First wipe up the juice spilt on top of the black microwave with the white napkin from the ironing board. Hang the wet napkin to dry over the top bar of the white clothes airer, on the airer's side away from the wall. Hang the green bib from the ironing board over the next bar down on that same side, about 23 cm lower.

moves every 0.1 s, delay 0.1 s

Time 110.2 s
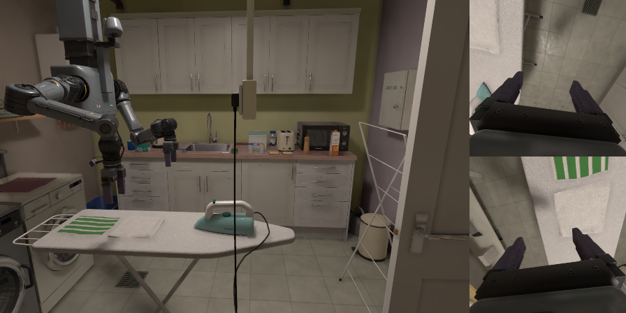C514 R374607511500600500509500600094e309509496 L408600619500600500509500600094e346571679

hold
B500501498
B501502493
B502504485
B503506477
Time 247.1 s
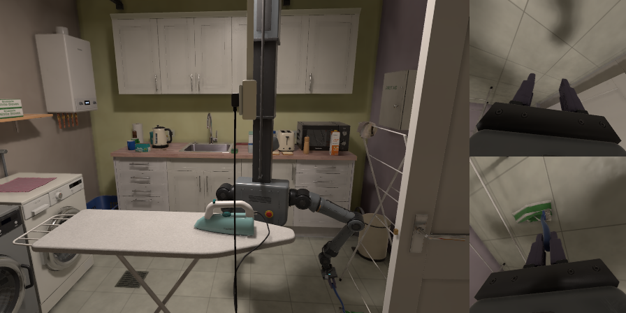C514 R663825647533594492408534521015e678695626 L529794775536589527465486593049e492746677

R482501513501504504500
R482501512501504503500
R483501511501504503500
R487501509501503503500
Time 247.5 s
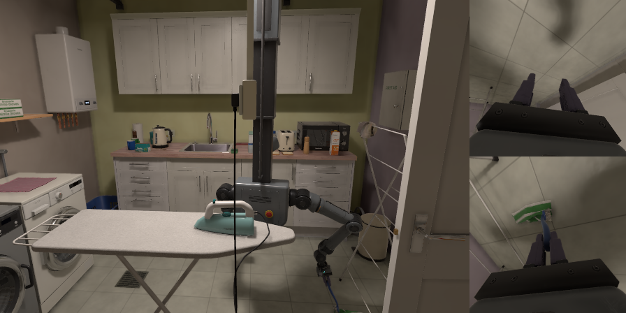C514 R656825652530595491409532526015e677698628 L528794775536589527465486593049e492747677

R491502506
R495502503501501502500
hold
hold
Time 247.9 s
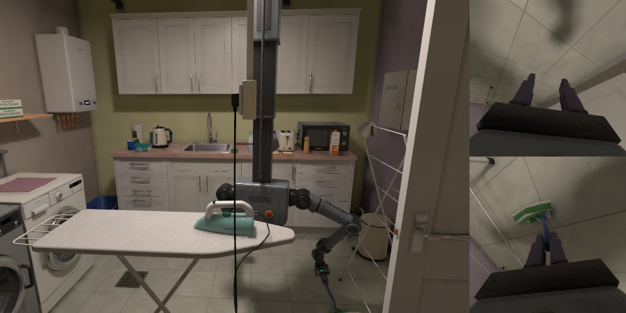C514 R654825654530595490409532528015e677700629 L529794775536589527465486593049e492747677

hold
R494502503
R491502506501501503500
R486501510502502503500
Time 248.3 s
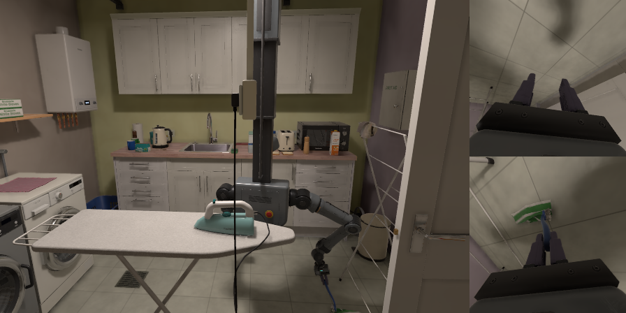C514 R653825654530595490409531528015e676700629 L529794775536589527465486593049e492747677

R482502513502503503500
R481502515501504503500
R480502517501504503500
R479502517502504503500
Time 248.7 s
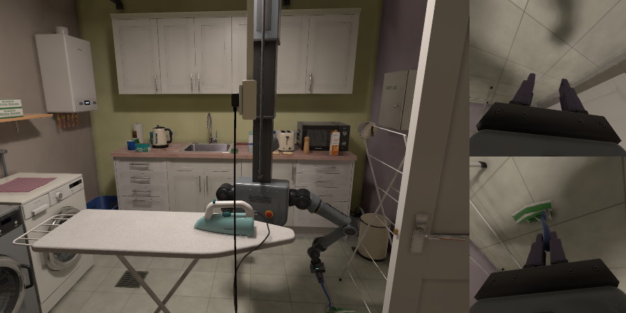C514 R646824660528595489411531533015e674706632 L529794775536589527465486593049e492747677

R479502517502504503500
R479502517501504503500
R478502517501504503500e493512511
R478502517502504503500
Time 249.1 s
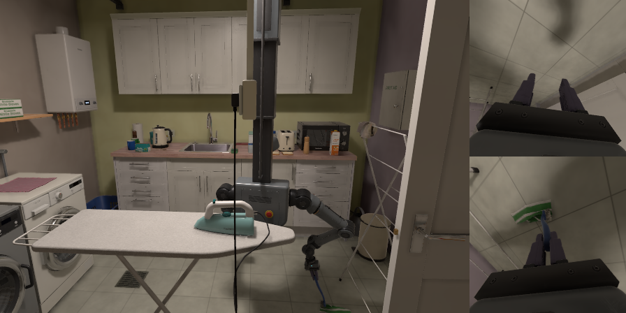C514 R638824667527595487413530539015e669713637 L529794775536589527465486593049e492747677

R478501517502504504500
R479501516502504504500
R479502516502503503500
R479502516502503503500
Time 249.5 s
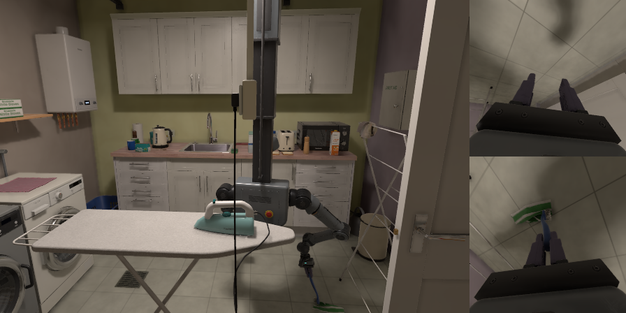C514 R630824674525596487415529543015e664719641 L529794775536589527465486593049e492747677

R478502518502503503500
R478502518502502503500
R478502518502502504500
R479502517502502504500
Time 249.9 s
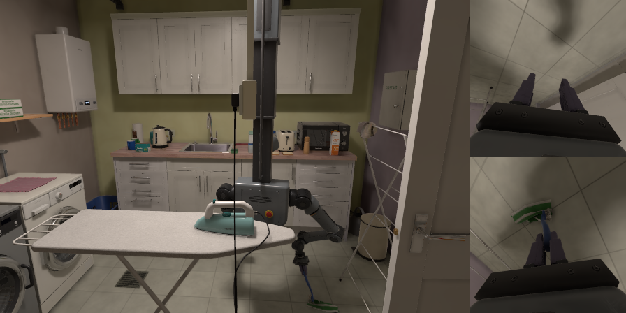C514 R623824681524596486416528546015e658726647 L529794775536589527465486593049e492747677

R478502517503502503500
R477502517503503503500
R477501517e492505511
R477501517502502504500
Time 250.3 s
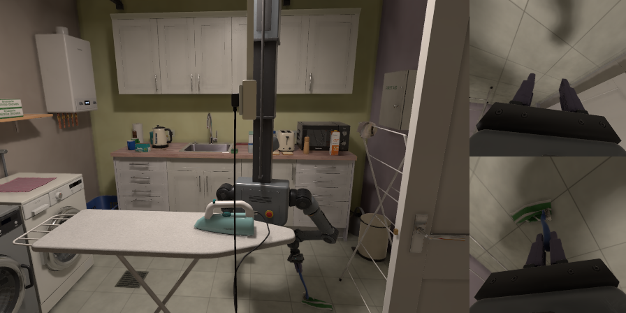C514 R615824688523596486417527549015e651730653 L529794775536589527465486593049e492747677

R478501517502502504500
R479502516502503503500
R481502514
R484502511503501503500
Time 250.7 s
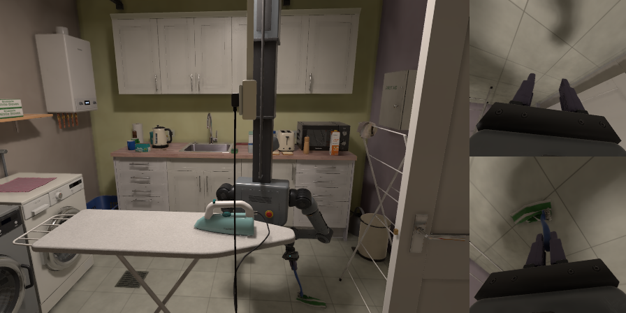C514 R607824694522596485419526552015e644733659 L529794775536589527465486593049e492747677

R488501508
R493501504502501503500
hold
R498502500
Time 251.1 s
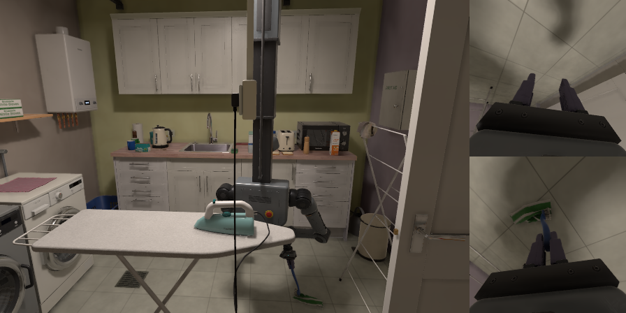C514 R605824696521597486419525553015e643734660 L529794775536589527465486593049e492747677

hold
hold
R497500500501497502500
R497498500501494502500
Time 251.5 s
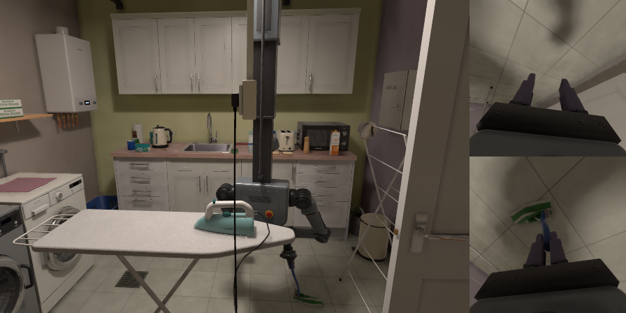C514 R604824696520597487418524551015e643734660 L528794775536589527465486593049e492747677

R500494499501490501500
R501491499500485500500e508493504
R501488501500483500500e510489514
R501488501500482499500e512486518
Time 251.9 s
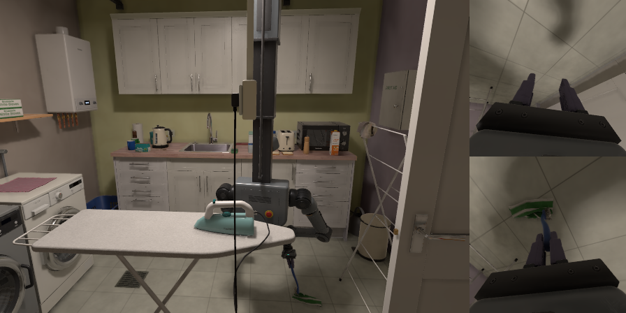C514 R604820696521597492409523534015e647730662 L528794775536589527465486593049e492746677

R501488501500481499500e510486518
R501488501499482499500e509486517
R500487501499482499500e507486519
R498486505500482499500e506484523
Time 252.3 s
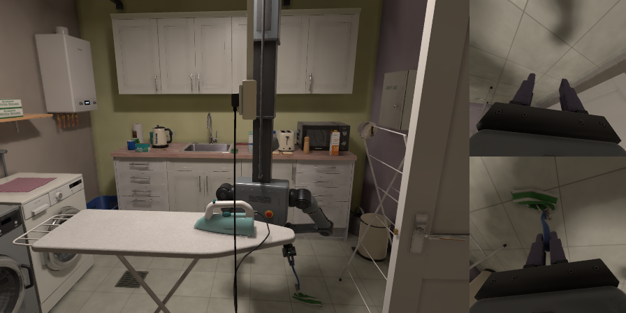C514 R605814696524597498403524506015e651724670 L528794775536589527465486593049e492746677

R497485511500482499500e503481529
R497484517500482498500e499480532
R496484520500482498500e497480531
R495485518500484498500e497482526
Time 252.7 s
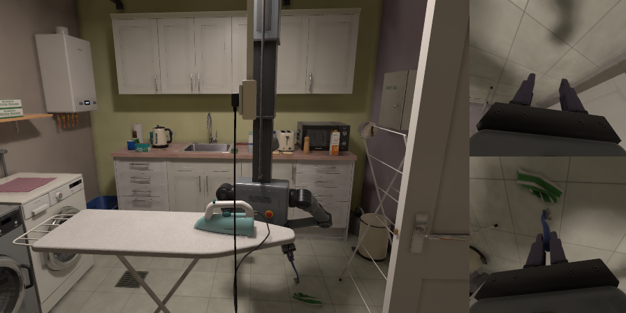C514 R603808703526596506406526479015e652715683 L528793775536589527465486593049e492746677

R496488512500488499500e497486519
R498493507500493499500e499490513
R500497503500497499500
R500499501500499500500
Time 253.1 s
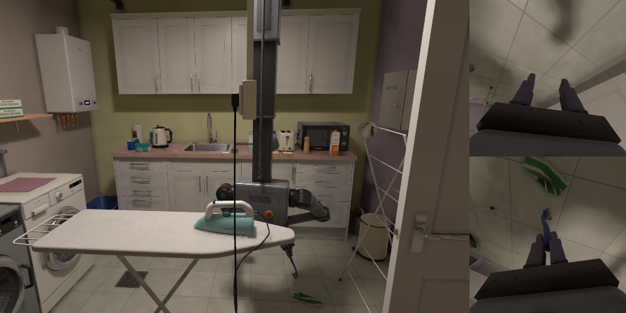C514 R602804707526596509410528468015e651711689 L528794775536589527465486593049e492746677

hold
hold
hold
B501501493
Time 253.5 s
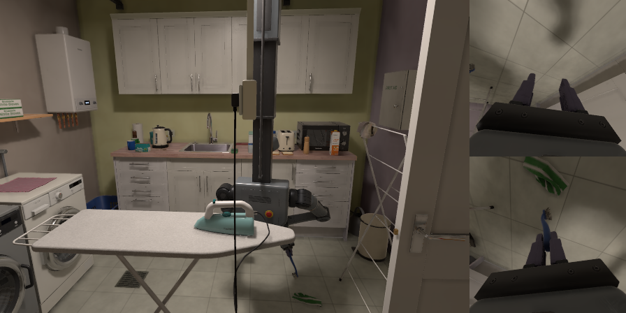C514 R602804707526596509410527467015e651711689 L528794775536589527465486593049e492746677

B504502482
B507504470
R502499502 B509505458
B511506448
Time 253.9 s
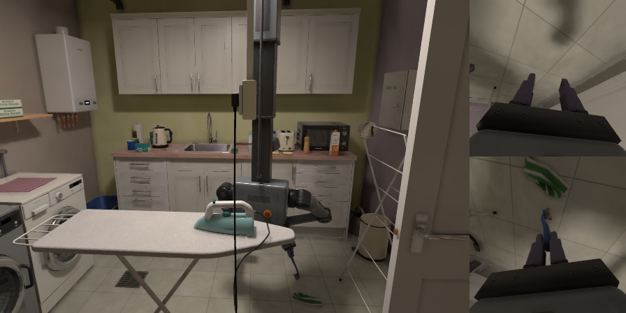C514 R606804704527596507407527475015e654711681 L539794778538589524474486595049e494746684

B513506439
B515507433
B516508428
B516508426
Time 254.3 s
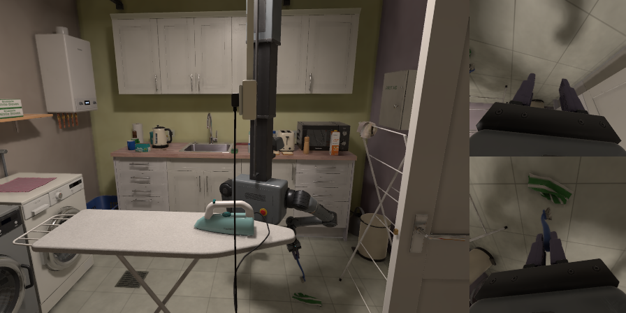C514 R616804696527596501404527495015e658711664 L565794782542589516494486599049e502746699

B516507426
B516507427
B515507431
B513507438
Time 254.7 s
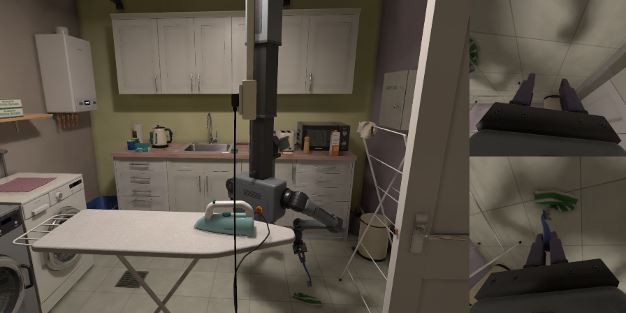C514 R624804685527596495405527517015e658711645 L594794781545589506516486598049e514746714

B511506447
B510505456
B507504466
B504502479
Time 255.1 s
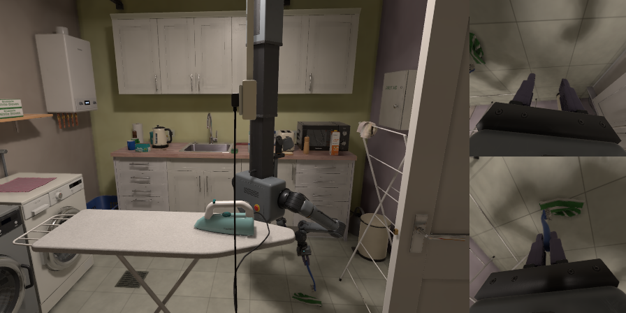C514 R628804678526596491409527530015e655711633 L611794777545589499529486594049e523746722

B502501491
B501501494
B501502487
B501504476
